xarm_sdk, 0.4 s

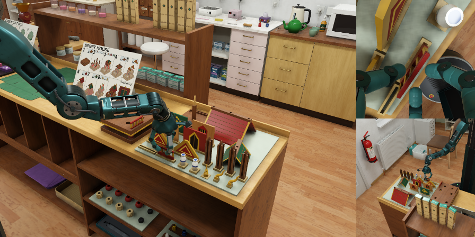R 582 -3 913, 0 1 -100, -86 -51 0, 31, tips 0 -24 153, 20 12 153, -21 12 152. Base. Camera 199 -932 1627, 37 78 -50, 91 -42 2
arm.set_servo_cartesian([581.5, -2.9, 913.4, -179.9, 0.4, -59.3])
arm.set_gripper_position(177)
arm.move_thumb(0.0, -23.8, 152.7)
arm.move_index(20.3, 11.7, 152.7)
arm.move_middle(-20.6, 11.9, 152.2)
base.move(0.0, 0.0, 0.0)

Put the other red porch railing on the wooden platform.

arm.set_gripper_position(84)
arm.move_thumb(0.0, -13.6, 152.7)
arm.move_index(12.4, 7.0, 152.8)
arm.move_middle(-14.5, 8.7, 152.3)
